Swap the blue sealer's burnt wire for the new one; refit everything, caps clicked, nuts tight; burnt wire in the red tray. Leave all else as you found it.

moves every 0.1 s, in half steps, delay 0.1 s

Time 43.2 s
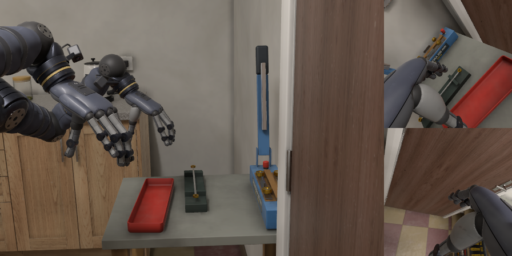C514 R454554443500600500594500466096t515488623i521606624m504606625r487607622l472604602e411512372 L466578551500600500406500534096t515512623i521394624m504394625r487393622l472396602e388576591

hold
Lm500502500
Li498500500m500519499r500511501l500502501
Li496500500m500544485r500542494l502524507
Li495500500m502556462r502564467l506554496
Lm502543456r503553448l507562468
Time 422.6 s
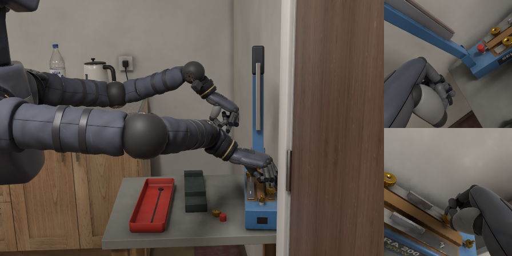C514 R544608530531595496595469489000t527577598i514575626m506543573r490540566l479539559e473552462 L525589605500600500401500512000t521456580i518453624m506457574r490460566l477462559e431561642

R469498490 L497498501
R471498504
R477502516
R485502522
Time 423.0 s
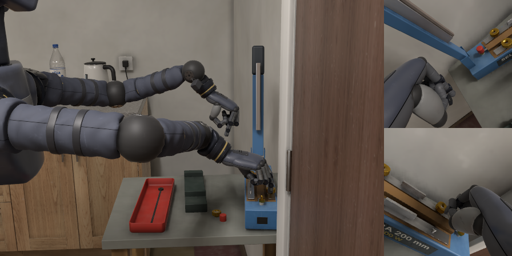C514 R539607527531595496594469489000t527577598i514573626m506543573r490540566l479539559e472551457 L525588604500600500401500512000t521456580i518453624m506457574r490460566l477462559e431561642

R489500528
R498500537
R511502538 L499504506
R521504525 L501504507
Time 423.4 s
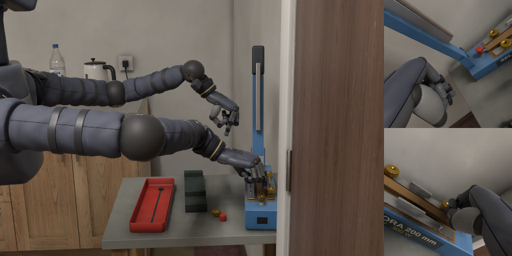C514 R537607530531595496594469488000t527577598i514571625m506543573r490540566l479539559e472551461 L525588604500600500401500512000t521456580i518453624m506457574r490460566l477462559e431561642

R525502507 L503500499
R526498492
R522498486
R516498479 L498500499
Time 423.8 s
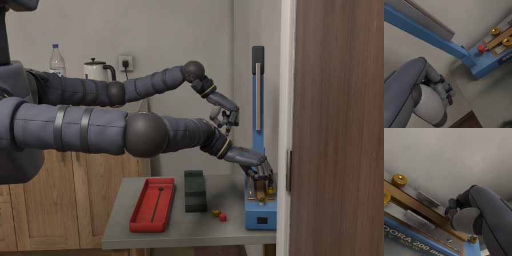C514 R542608534530595496595469489000t527577598i514572625m506543573r490540566l479539559e473552465 L525588605500600500401500512000t521456580i518453624m506457574r490460566l477462559e431561642

R509500471
R501500465
R490500465
R477498474
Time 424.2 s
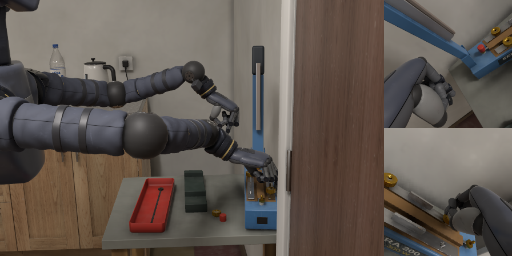C514 R544608531531595496595469490000t527577598i515574626m506543573r490540566l479539559e473551462 L525589605500600500401500512000t521456580i518453624m506457574r490460566l477462559e431561642

R472498489
R483498499 L498500504
R495500502
hold
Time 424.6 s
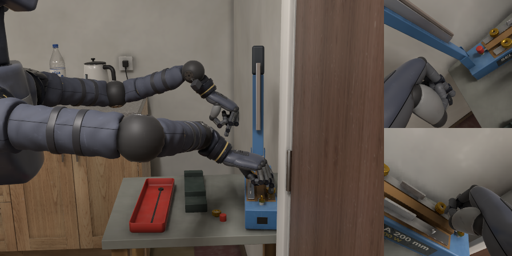C514 R540607526531595496594469489000t527577598i514573626m506543573r490540566l479539559e472551457 L525588604500600500401500512000t521456580i518453624m506457574r490460566l477462559e431561642

hold
R490500508
R482500516
R483500523
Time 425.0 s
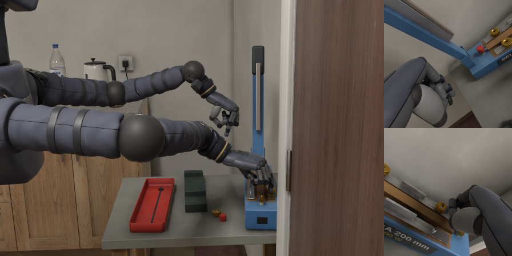C514 R539607527531595496594469488000t527577598i514573626m506543573r490540566l479539559e472551457 L525588605500600500401500512000t521456580i518453624m506457574r490460566l477462559e431561642

R490500531
R500500538
R513502535
R523504522
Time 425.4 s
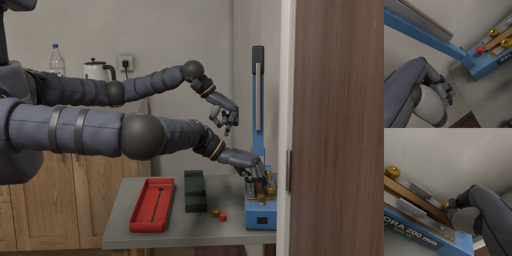C514 R537607531531595496594469488000t527577598i514571625m506543573r490540566l479539559e472551462 L524588604500600500401500512000t521456580i518453624m506457574r490460566l477462559e431561642

R526502505
R524500491
R520498485
R515498476 L501498498
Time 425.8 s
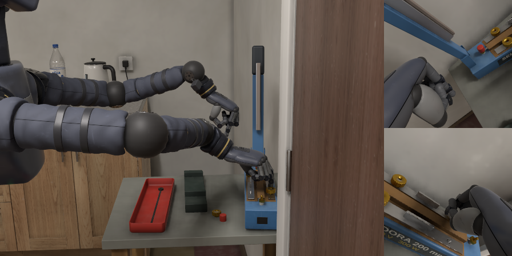C514 R542608534530595496595469489000t527577598i514571625m506543573r490540566l479539559e473552465 L525588605500600500401500512000t521456580i518453624m506457574r490460566l477462559e431561642

R508500468 L501500498
R497500463
R486500465
R475498477 L497496497
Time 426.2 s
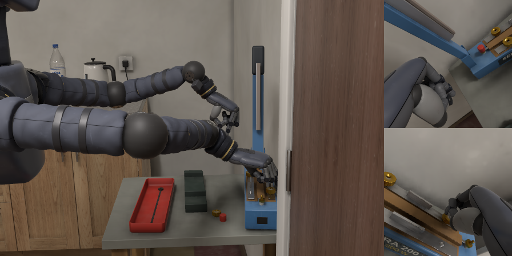C514 R544608531531595496595469489000t527577598i515575626m506543573r490540566l479539559e473551461 L525589605500600500401500512000t521456580i518453624m506457574r490460566l477462559e431561642

R469498495 L497498501
R473498510
R478500519
R486500525
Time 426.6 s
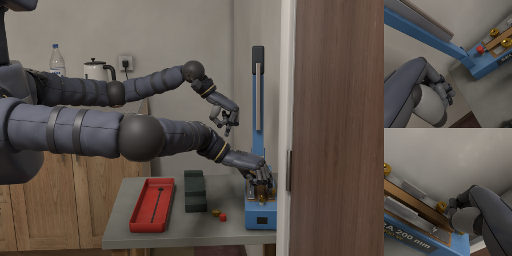C514 R539608527531595496594469488000t527577598i514573626m506543573r490540566l479539559e472551457 L525588604500600500401500512000t521456580i518453624m506457574r490460566l477462559e431561642

R494500532
R507500538 L498500504
R517502530
R525502514
